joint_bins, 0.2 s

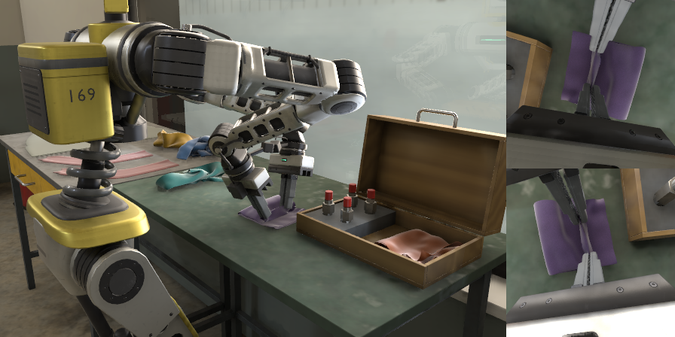R joints 81 17 -124 123 -140 84 -66, 335 -72 788, 45 -10 -89, 7 -99 15, 2. L joints 72 1 -97 62 97 -75 -119, 414 -62 787, -29 -16 -94, -7 99 -14, 5. Torso joints 402. Base. Camera -343 -896 1207, 59 76 -28, 78 -62 -1

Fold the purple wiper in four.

128 129 128 129 128 128 128 0 128 127 128 127 128 128 128 0 128 128 128 128
